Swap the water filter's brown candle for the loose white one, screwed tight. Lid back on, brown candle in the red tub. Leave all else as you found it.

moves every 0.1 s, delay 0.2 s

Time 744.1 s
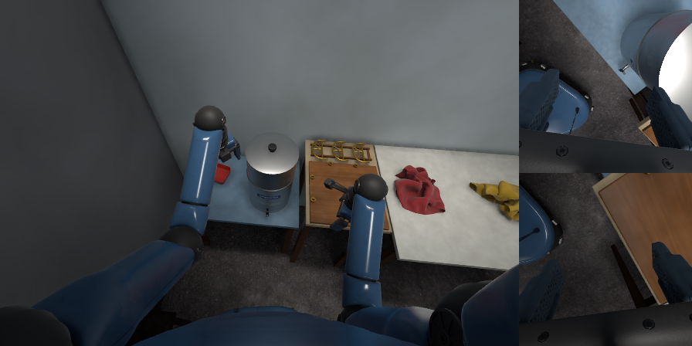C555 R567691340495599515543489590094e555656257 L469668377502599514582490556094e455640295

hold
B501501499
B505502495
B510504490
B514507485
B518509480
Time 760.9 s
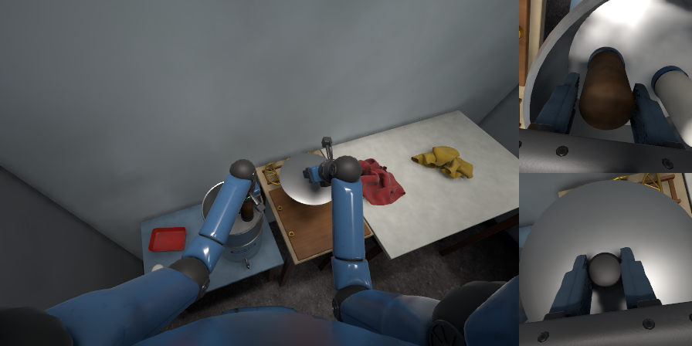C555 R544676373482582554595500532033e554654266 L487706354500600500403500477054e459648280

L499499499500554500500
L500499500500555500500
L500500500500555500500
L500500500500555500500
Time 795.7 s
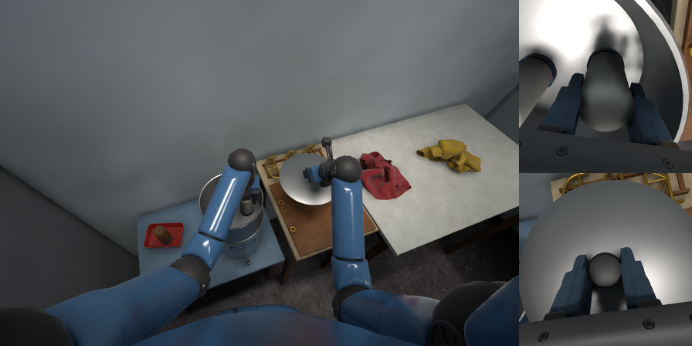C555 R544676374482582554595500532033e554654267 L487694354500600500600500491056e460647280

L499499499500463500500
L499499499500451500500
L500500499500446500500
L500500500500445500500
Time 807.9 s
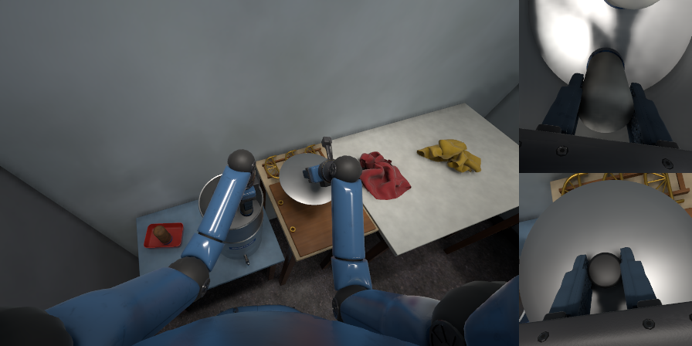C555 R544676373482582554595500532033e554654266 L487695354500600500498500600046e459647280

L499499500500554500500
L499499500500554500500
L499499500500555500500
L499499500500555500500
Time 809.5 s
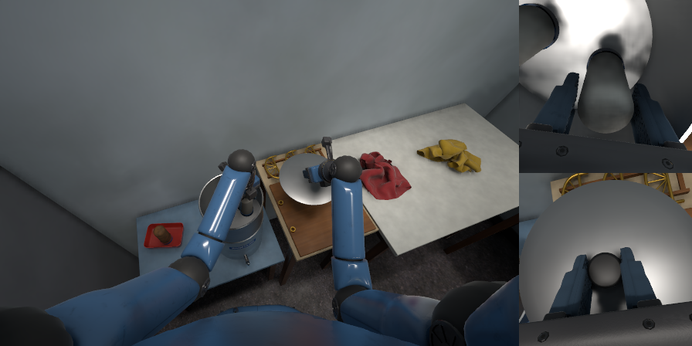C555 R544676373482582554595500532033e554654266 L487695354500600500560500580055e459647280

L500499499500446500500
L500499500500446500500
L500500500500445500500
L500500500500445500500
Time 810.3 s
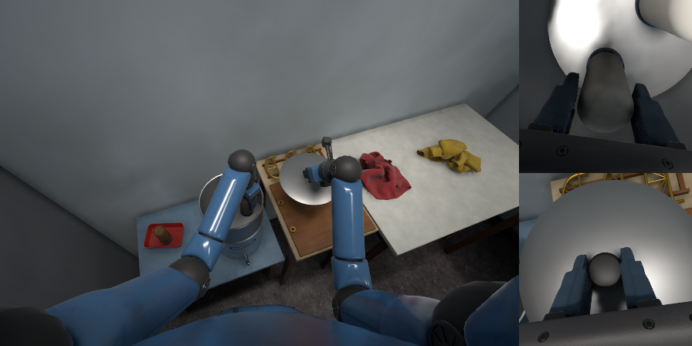C555 R544676373482582554595500532033e554654266 L487695354500600500414500551055e459647280

L500500500500471500500
L500500500500495500500
L500499500500519500500
L500499500500538500500
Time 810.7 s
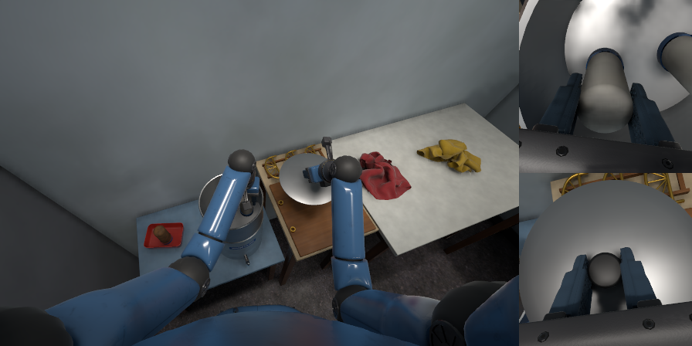C555 R544676374482582554595500532033e554654266 L487695354500600500400500500047e459647280

L500499500500549500500
L500499500500550500500
L500499500500546500500
L500499500500540500500
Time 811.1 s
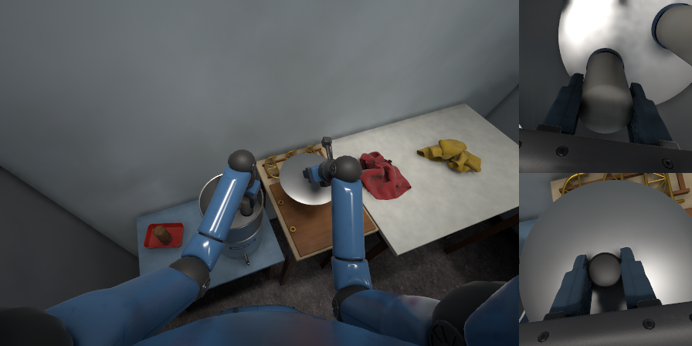C555 R544676373482582554595500532033e554654266 L487695354500600500417500556046e459647280

L500499500500534500500
L500499500500529500500
L500499500500525500500
L500499500500523500500
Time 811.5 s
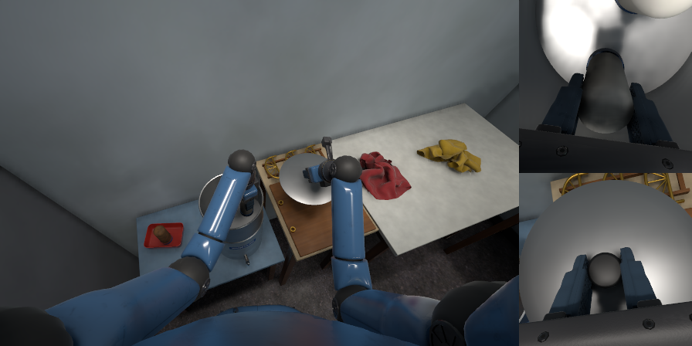C555 R544676373482582554595500532033e554654266 L487695354500600500461500592046e459647280

L500499500500522500500
L500499500500522500500
L500499500500523500500
L500499500500523500500
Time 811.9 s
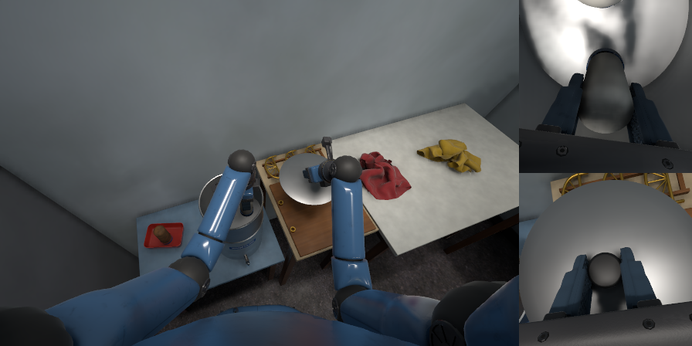C555 R544676373482582554595500532033e554654266 L487695354500600500495500600046e459647280

L500499500500522500500
L500499500500517500500
L500499500500511500500
L500500500500499500500
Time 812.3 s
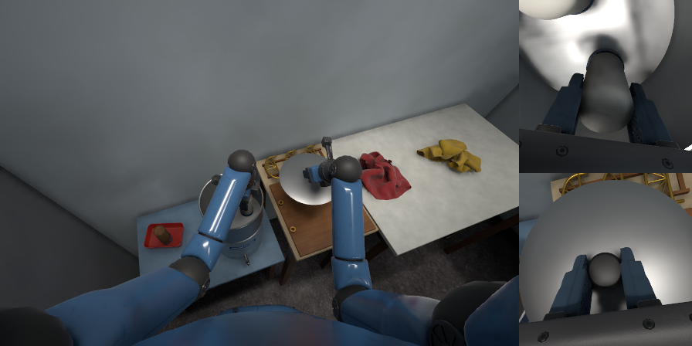C555 R544676373482582554595500532033e554654266 L487695354500600500527500596047e459647280

hold
hold
hold
hold
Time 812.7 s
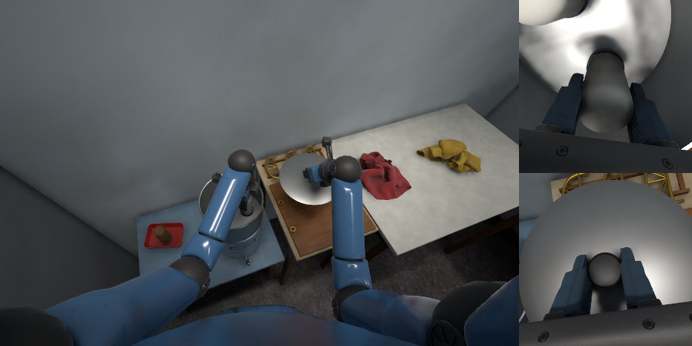C555 R544676374482582554595500532033e554654267 L487695354500600500529500596047e459647280

L500500500500506500500
L500500500500513500500
L500500500500515500500
L500500500500515500500
L500500500500510500500
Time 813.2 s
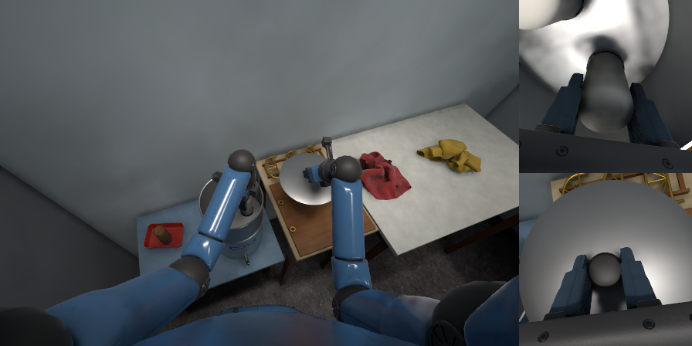C555 R544676374482582554595500532033e554654267 L487695354500600500541500591047e459647280

hold
hold
L500500500500506500500
L500500500500512500500
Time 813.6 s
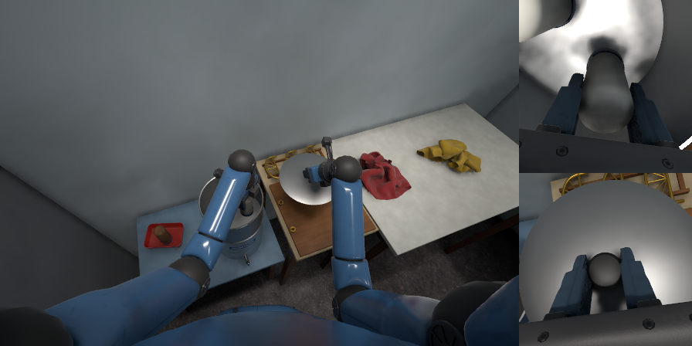C555 R544676374482582554595500532033e554654267 L487695354500600500548500588046e459647280

L500500500500516500500
L500500500500519500500
L500499500500520500500
L500499500500520500500
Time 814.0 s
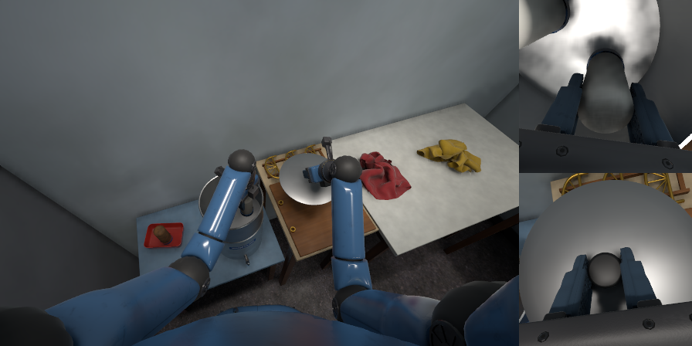C555 R544676374482582554595500532033e554654267 L487695354500600500561500579047e459647280

L500499500500518500500
L500500500500515500500
L500500500500510500500
hold
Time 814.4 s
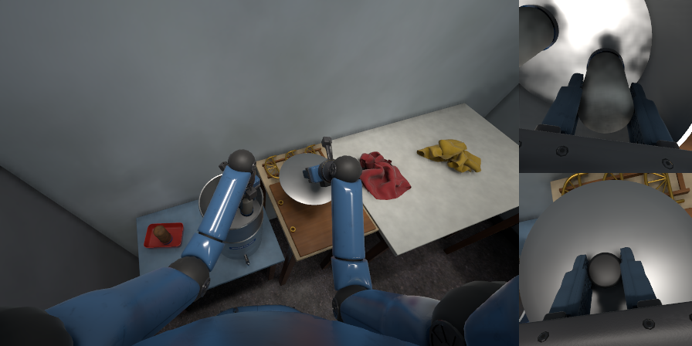C555 R544676374482582554595500532033e554654267 L487695354500600500581500559047e459647280

hold
L500500499500502500511
hold
hold
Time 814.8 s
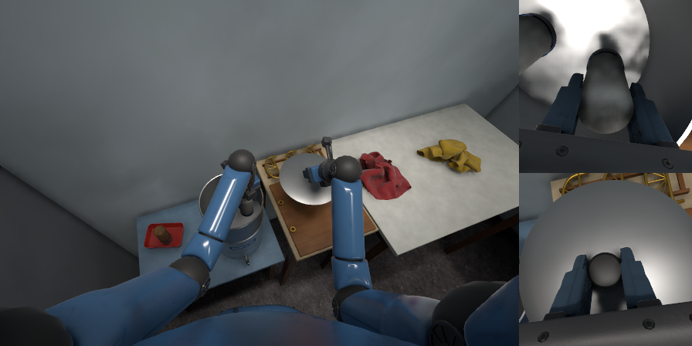C555 R544676374482582554595500532033e554654267 L487695354500600500582500557047e459647280

hold
L500497500
L500488500
L500477500501500499500
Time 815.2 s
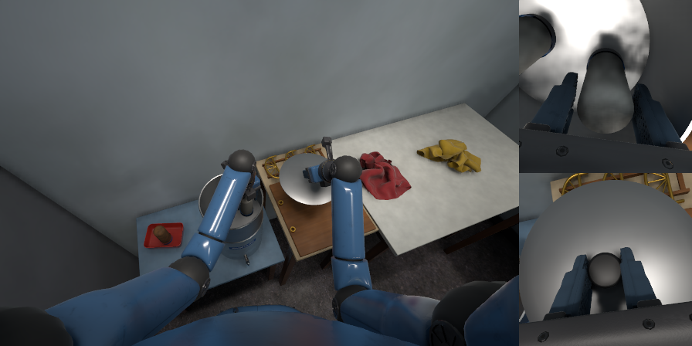C555 R544676373482582554595500532033e554654266 L487695354500600500583500556058e459647280

L500466501506500497500
R498498499 L499458501512499496500
R491496496500498500500 L488458496513496496500
R481494493500495500500 L474465489512493497500
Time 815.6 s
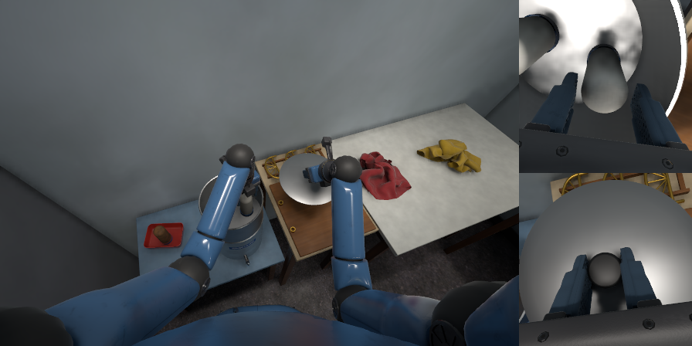C555 R544676373482582554595500532033e554654266 L487683354503600507583494555058e458648278

R468491490499492500500 L462479482508489499500
R457488487499490500500 L455491478505486501500
R451486486500488500500 L452496477503485501500
R449487485500487500500 L451496477503485501500
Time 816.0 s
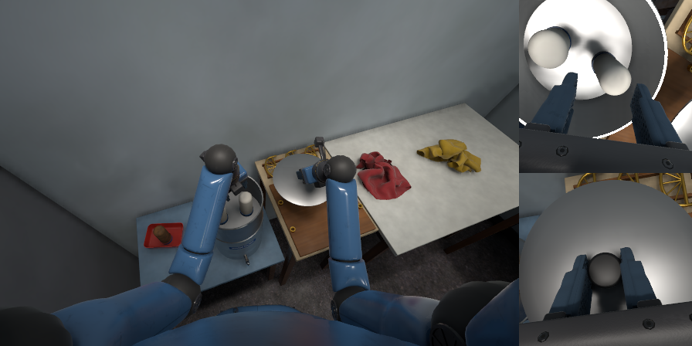C555 R533673370477583551592500540033e552654266 L475670349504597523575482564058e452653267

R448486484500487500500 L452496476503486501500
R448486484500487501500 L453497476503486501500
R447487483500487501500 L452496476503486501500
R447489483500487501500 L452496476504486501500
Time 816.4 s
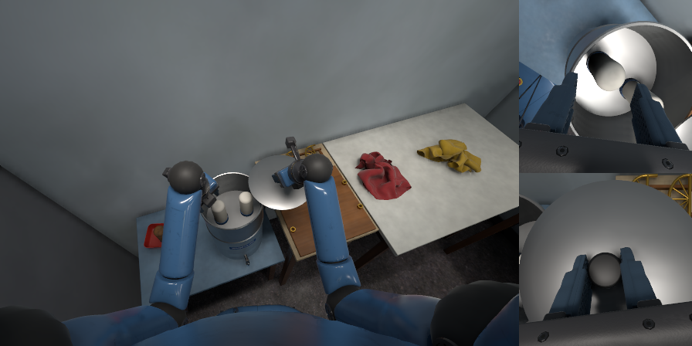C555 R508666363467583545581500559033e548654268 L451668337497596528557479579058e447655254

R447493482501487501500 L452496477504485501500
R449499482501487501500 L452496477504486500500
R455506483500489501500 L454496477504487500500
R464512486500491500500 L457497479504487500500
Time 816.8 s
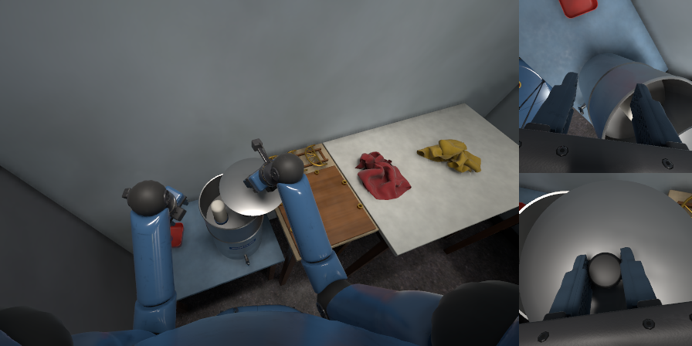C555 R485664355458582539567500574033e543653270 L430666327490594533539474588058e446656242

R479516492500495500500 L465497483504489500500
R494518497 L475498488503493501500
R501515499 L487499494501496501500
R502511500
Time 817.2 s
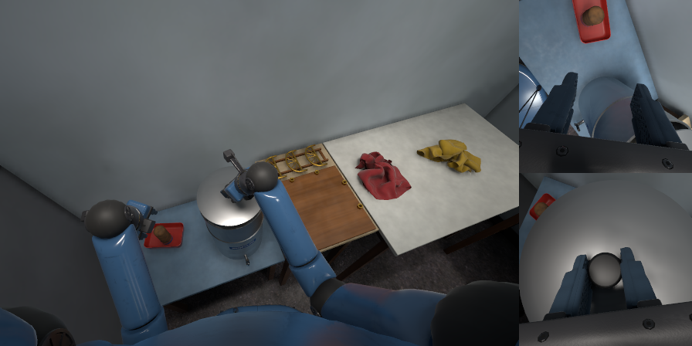C555 R474670351455582535561500579033e542653269 L416665319486592536526468591058e449655236

R501509500
R500508500 L500500500
hold
hold
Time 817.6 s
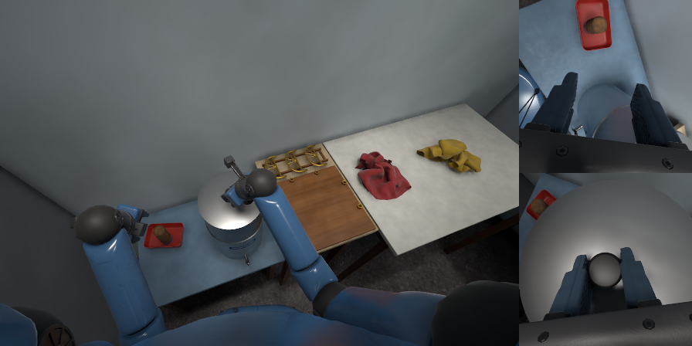C555 R474675351455582535561500579033e542653267 L414665318484592536524468592058e449655236

hold
R500501500500500500529
hold
hold
R500500500
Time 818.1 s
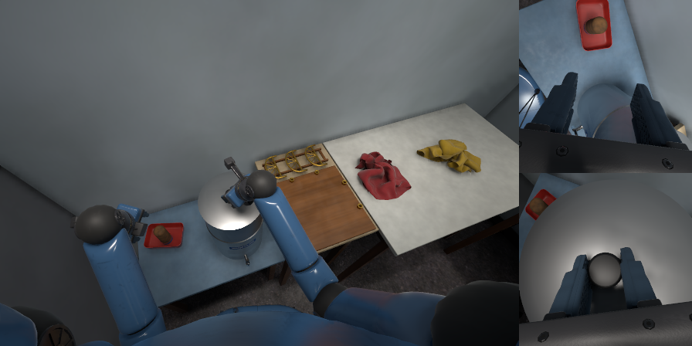C555 R474675351455582535561500579033e542653267 L414665319484592536524468592058e449655236

hold
hold
R501499499
R504493497
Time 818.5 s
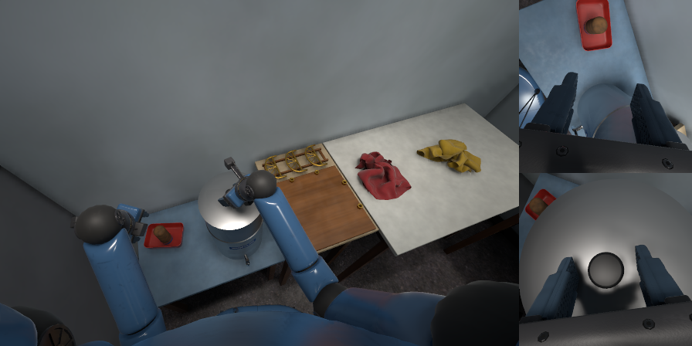C555 R474676351455582535561500579062e542653267 L414665319484592536524468592058e449655236

R508485494
R513477490
R516470488
R517468487
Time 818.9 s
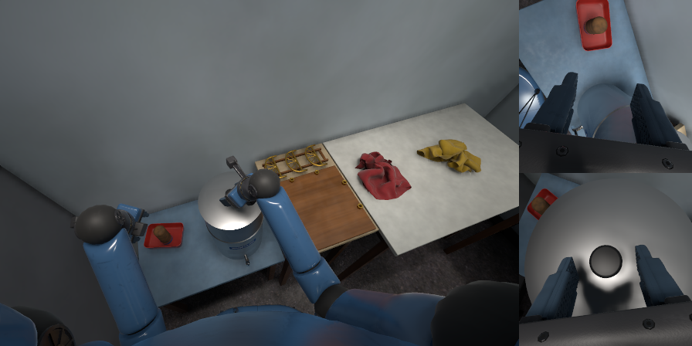C555 R478670348455582535561500579062e544654266 L414665318484592536524468592058e449655236

R517469487
R514475489
R510482492
R505491496
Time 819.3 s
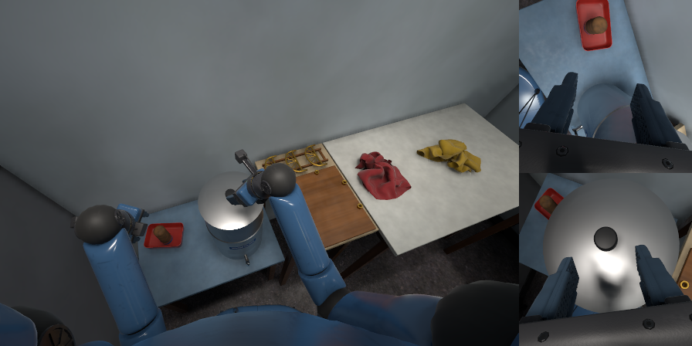C555 R485656343455582535561500579062e544654265 L414665319484592536524468592058e449655236

R501497499
R500499500
hold
hold
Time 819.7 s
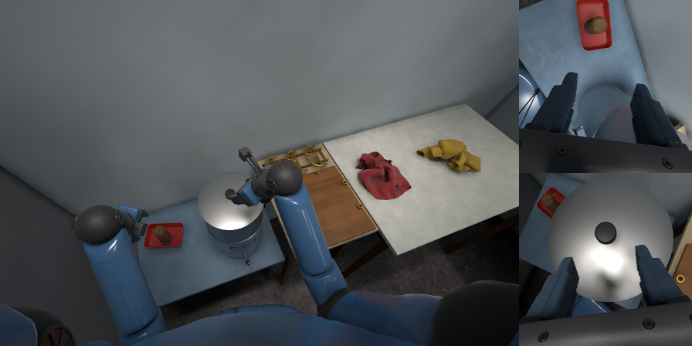C555 R486654342455582535561500579062e545654266 L414665319484592536524468592058e449655236

hold
hold
hold
hold
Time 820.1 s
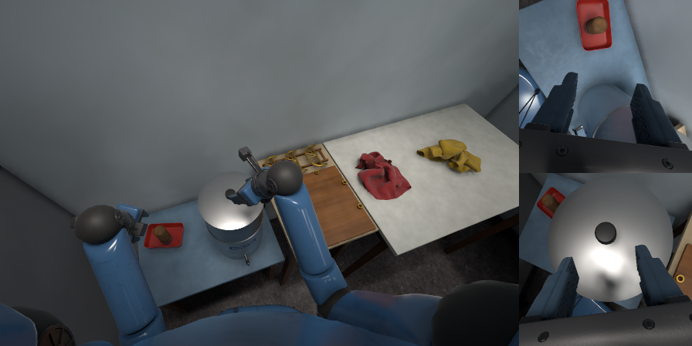C555 R486654342455582535561500579062e544654266 L414665319484592536524468592058e449655236

hold
hold
hold
hold
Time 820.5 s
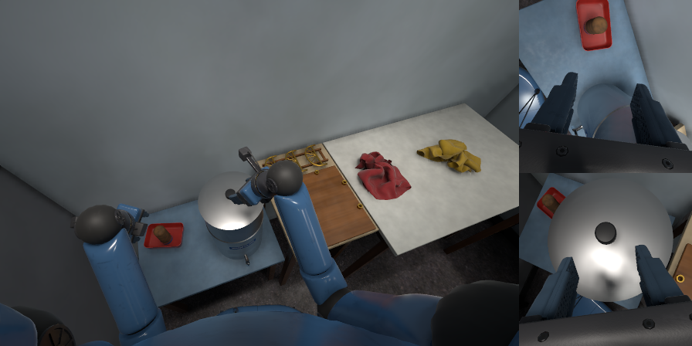C555 R486654342455582535561500579062e544654266 L414665319484592536524468592058e449655236

done
